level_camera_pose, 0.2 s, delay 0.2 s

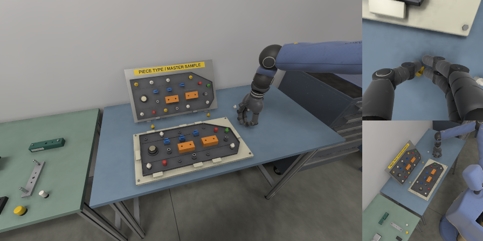R 344 588 612, -1 100 4, -35 -4 94, 2, tips 0 -14 176, 15 8 178, -15 12 178. Head -2 43. Camera 595, 0 68 73, 100 0 0
R586647403499600504465496594002t500500500i500500500m500500500 E500500

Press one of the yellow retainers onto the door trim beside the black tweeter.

R586647403499600504465496594000t500506498i500499499m500495499
